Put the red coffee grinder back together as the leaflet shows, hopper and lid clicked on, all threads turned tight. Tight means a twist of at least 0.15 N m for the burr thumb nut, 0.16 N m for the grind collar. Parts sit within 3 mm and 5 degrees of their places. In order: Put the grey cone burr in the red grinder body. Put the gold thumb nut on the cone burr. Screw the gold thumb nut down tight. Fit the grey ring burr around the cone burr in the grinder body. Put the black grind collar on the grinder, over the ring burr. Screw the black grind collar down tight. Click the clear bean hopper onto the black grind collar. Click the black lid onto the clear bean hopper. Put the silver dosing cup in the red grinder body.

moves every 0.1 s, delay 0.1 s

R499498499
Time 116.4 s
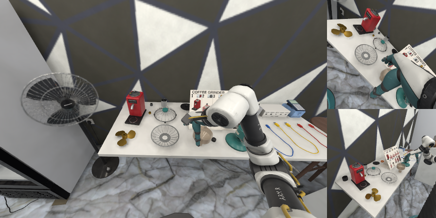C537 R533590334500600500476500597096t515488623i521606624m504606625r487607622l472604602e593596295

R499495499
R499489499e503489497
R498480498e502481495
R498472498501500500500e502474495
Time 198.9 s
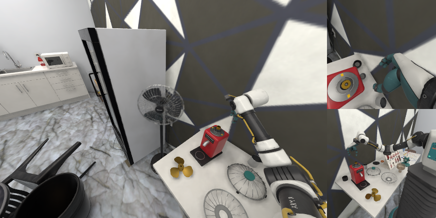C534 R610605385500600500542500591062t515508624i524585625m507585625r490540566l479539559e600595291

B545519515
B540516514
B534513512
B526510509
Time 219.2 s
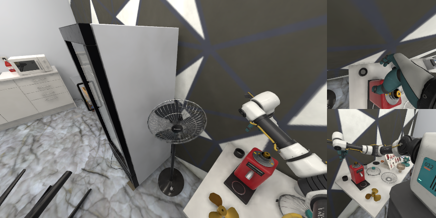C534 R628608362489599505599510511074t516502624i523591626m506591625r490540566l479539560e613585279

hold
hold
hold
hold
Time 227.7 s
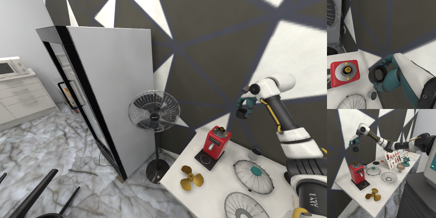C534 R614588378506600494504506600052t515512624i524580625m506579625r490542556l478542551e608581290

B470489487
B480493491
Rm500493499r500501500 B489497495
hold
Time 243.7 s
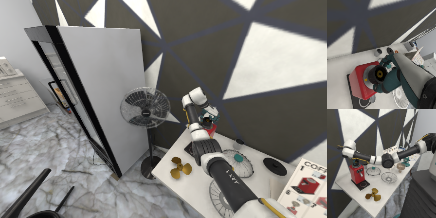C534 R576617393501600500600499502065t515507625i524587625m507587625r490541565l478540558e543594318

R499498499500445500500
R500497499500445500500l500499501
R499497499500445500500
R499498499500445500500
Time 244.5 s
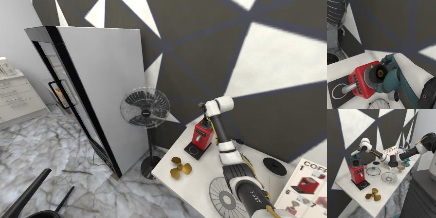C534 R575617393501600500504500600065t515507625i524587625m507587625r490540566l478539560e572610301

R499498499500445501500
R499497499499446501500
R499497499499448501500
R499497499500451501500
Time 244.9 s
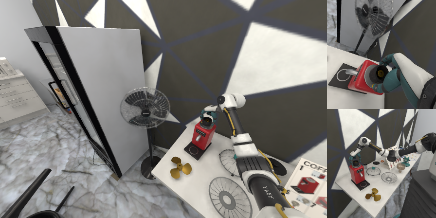C534 R575617393501600499428501570065t515507625i524587625m507587625r490540566l478539560e581597306

R499498499500459501500
R499498498500469500500
R499497498500474500500
R500497497501476500500
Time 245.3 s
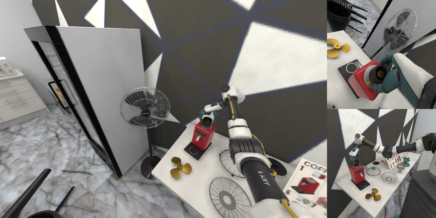C534 R575617393500600500404500528065t515507625i524587625m507587625r490540566l478539560e574584316

R498497497501481500500
hold
hold
hold
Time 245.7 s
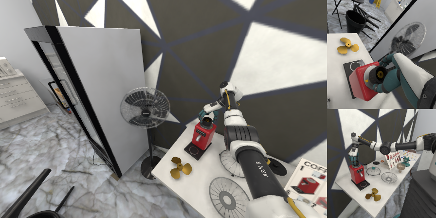C534 R575617393500600500401500511065t515507625i524587625m507587625r490540566l478539560e571577320

hold
hold
R500498498
hold
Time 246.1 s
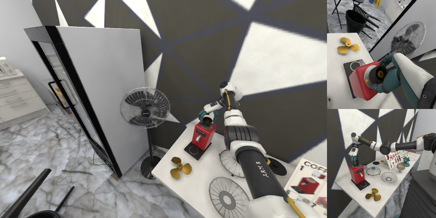C534 R575617393500600500401500512065t515507625i524587625m507587625r490540566l478539560e571577320

hold
hold
Rt500507500i499495500m500495500
Rt500510500
Rt500504500i500495500m500495500
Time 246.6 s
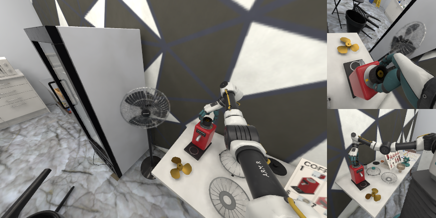C534 R575617393500600500401500512056t515512625i523583625m507583625r490540566l478539560e571576320

Rt500498500i500495500m500495500
Rt500500499i500499500m500499500
Rt501508499i500498499m499497499r500500499l501500499
Rt501516499i499495500m499495499r500500497l501500497
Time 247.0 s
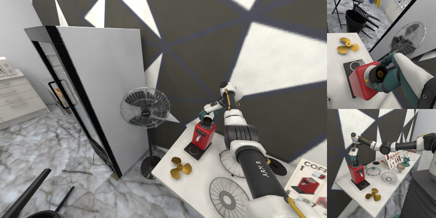C534 R575617393500600500401500512055t515511624i524581625m507581625r490540566l478539559e571576320

Rt501519498i499493499m500493498
R499497497500502500500t501517498m500492498r500500497l501501497
R499498498500510500500t501518497i499490499m500490498r500500497l501501497
R498498498500518500500
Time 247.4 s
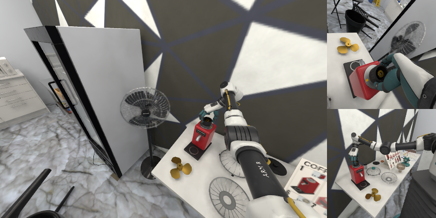C534 R575617393500600500401500517052t515514624i523581625m506581625r490540562l479540555e572579319

R498498498500523500500r500500497l500500498
R498498498500524500500l500500498
R499498498500530500500r500501497l500500498
R499498498500540500500
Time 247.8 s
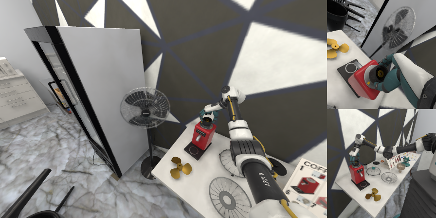C534 R575617393501600500410501544052t515514624i523580625m506581625r490540559l479540553e577589313

R499498498501549500500
R499498499501553500500r500501499l500501499
R499498499501554500500
R499498499500554501500
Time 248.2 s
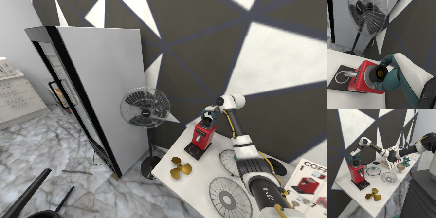C534 R575617393501600500465500594052t515514624i523581625m506581625r490542557l478541552e582604300

R500498499500555500500r499501499l500501499
R500498499500555500500
R500498498500556499500
R501498498500555499500
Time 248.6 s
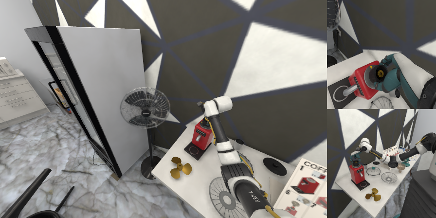C534 R575617393499600500540500591052t515514624i524581625m506581625r490542556l478542551e565611302

R501498498500554499500
R501498498500555499500
R501498497500555499500
R501498497500555499500
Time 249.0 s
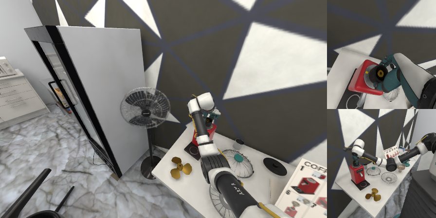C534 R576617393500600500592500539052t516514624i524581625m506581625r490542556l478542551e549605311

R501498497500551499500t499518497
R501498497500544500500
R501498497500538500500
R500498496500531500500
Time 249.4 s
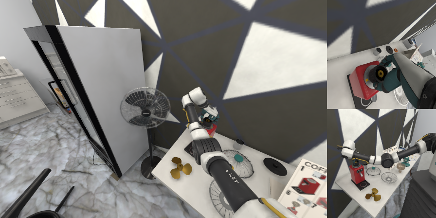C534 R576617393500600500597500477052t516513624i524580625m506580625r490542556l478542551e542589320

R500497496500519500500
Rt498519497i499492499
hold
hold
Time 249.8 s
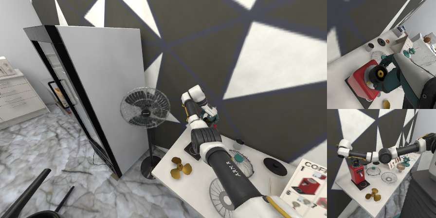C535 R575617392500600500592500461052t516513624i524580625m506580625r490542556l478542551e541583323

Rt498512499i499495500m500495499
Rt500503500i500499500m500499500
Rt500499500i500502500m500502500
Rt500497500i500504500m500504500
Rt499495500i500506500m500506500r500500501l500500501
Rt498496500r500500503l500499504
Rr500499503l500499503
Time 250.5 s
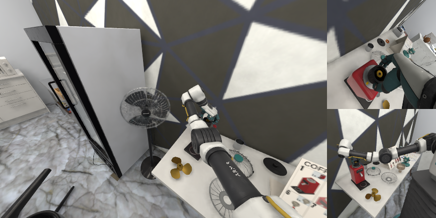C534 R576617393500600500592500461063t516507624i524585626m507585625r490542557l478542551e541583323

Rt499500500r500498506l501498505
R499499499500495500500l500500503
R499498499500483500500r500500504l500500503
R499499498500471500500r500500502
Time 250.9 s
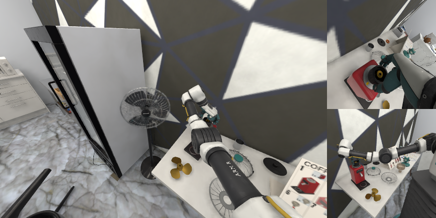C534 R576617393500600500594500465065t515506624i524587625m507587625r490540563l478540557e542586322

R500498498500462500500r500500502l501500501
R500498498500455500500r500500502l501500501
R499498499500449500500r500500502
R499498499500446500500
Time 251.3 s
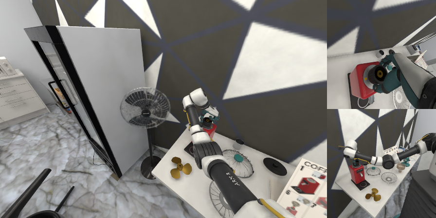C534 R576617393500600500599500511065t515507624i524587625m507587625r490541565l478540558e545599315

R499498499500445500500l500499501
R499498499500446500500
R499498499500445500500
R499497499501445500500
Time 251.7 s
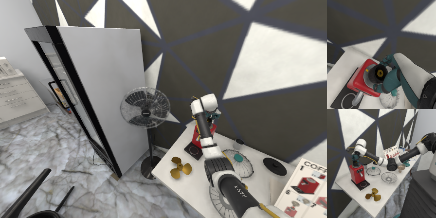C534 R576617393500600499565500576065t515507624i524587625m507587625r490540566l478539559e558610306

R498497499501445500500
R498498499500445500500
R499498499499446501500
R499498499499446501500
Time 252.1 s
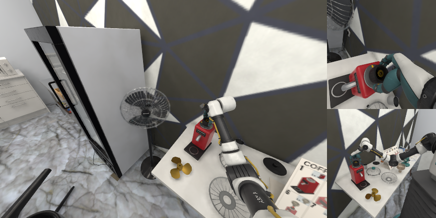C534 R575617393502600500494500600065t515507624i524587625m507587625r490540566l478539559e576608300

R499497499500446501500
R499497499500447501500
R500497499500451501500
R499498498500460501500
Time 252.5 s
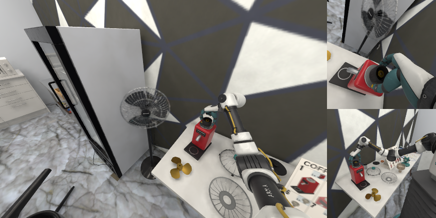C534 R575617393501600500428501570065t515507624i524587625m507587625r490540566l478539559e582597305

R499498498500469500500
R499498498500474500500
R499497498500475500500
R498497497500481500500
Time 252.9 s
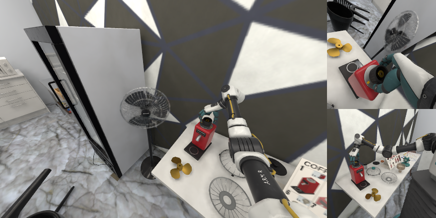C534 R575617393500600500404500528065t515507624i524587625m507587625r490540566l478539559e575585316

R498497497
R499498497500498499500
hold
hold
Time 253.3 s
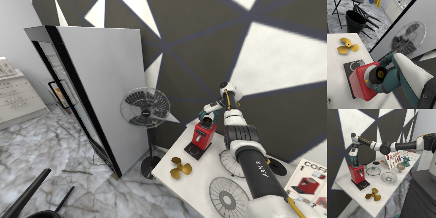C534 R575617393500600500401500512065t515507624i524587625m507587625r490540566l478539559e571576320

Rt500507500i500493500m500493500
Rt500504500i500499500m500498500l501500500
Rt500511500i499495500m500495500r500500498l501500499
Rt500499500i500495500m500495500r501500500l501500500
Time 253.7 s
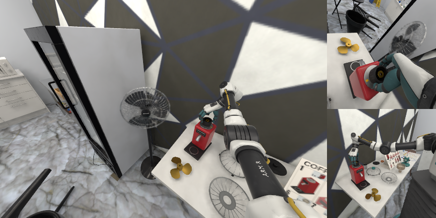C534 R575617393500600500401500512058t515511624i524583626m507583625r490540566l479539559e570576320

Rt500499500i500495500
Rt500501500i500499500m500499500r500500501
Rt500513499i499497499m499497499r499500498l500500499
Rt501522497i499493499m499493498r499500497l500500497
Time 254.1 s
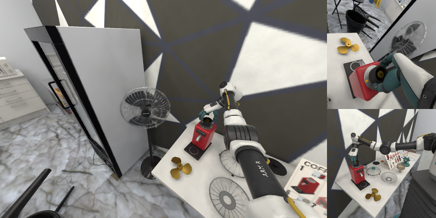C534 R575617393500600500401500512055t515510624i524580626m507580626r491540566l479539559e570576320

R500498498500502500500t501525496i499490499m500489498r500500497
R499498498501510500500r500500497l501500497
R499498498501520500500t502524496i499487499m500487497r500500497
R499498498500525500500t501524496r500500497l501501498
